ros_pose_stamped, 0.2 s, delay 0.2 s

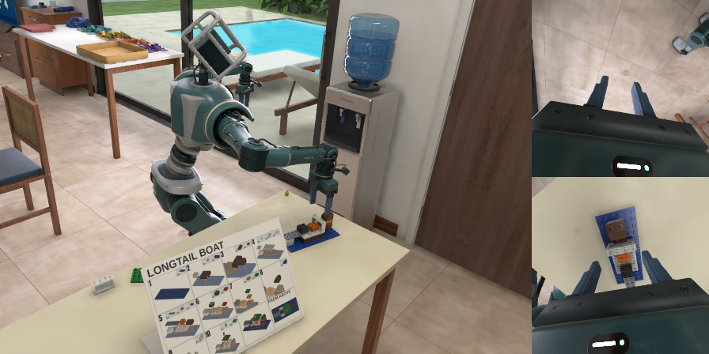R 292 -500 125, 0 0 -100, 11 -99 0, 73. L 450 520 156, -1 0 -100, -86 -51 0, 41. Base. Camera -566 -1661 967, 42 78 -46, 89 -45 6
right_pose: {position: {x: 0.2924, y: -0.4995, z: 0.1249}, orientation: {x: -0.998, y: -0.056, z: -0.001, w: 0.000}}
right_gripper: {position: 0.0727}
left_pose: {position: {x: 0.4497, y: 0.5202, z: 0.1559}, orientation: {x: 0.868, y: -0.496, z: -0.004, w: 0.001}}
left_gripper: {position: 0.0414}
base: {forward: 0.0000, left: 0.0000, turn_left: 0.000}

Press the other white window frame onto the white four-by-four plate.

right_pose: {position: {x: 0.2928, y: -0.4996, z: 0.1247}, orientation: {x: -0.998, y: -0.056, z: -0.002, w: 0.000}}
left_pose: {position: {x: 0.4497, y: 0.5203, z: 0.1558}, orientation: {x: 0.868, y: -0.496, z: -0.004, w: 0.000}}
base: {forward: -0.0001, left: 0.0012, turn_left: -0.012}
